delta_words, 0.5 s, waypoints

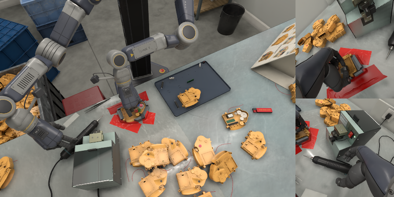R -338 656 235, 12 95 28, 73 10 -68, 60, tips 15 10 124, 23 84 125, 6 85 125, -10 40 66, -21 39 60. L -120 711 370, -7 100 5, -40 -7 91, 6, tips 18 -32 107, 18 -61 109, 6 -45 62, -11 -42 56, -22 -41 51. Base. Camera 738, -4 86 51, 100 4 0

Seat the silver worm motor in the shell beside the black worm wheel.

R right 0 tipaway 0 open 1t500500500i500501500m500501500r500500500l500500500 L down 7 close 6t500496498i501506496m500500500r501500501l501501501 B500500500
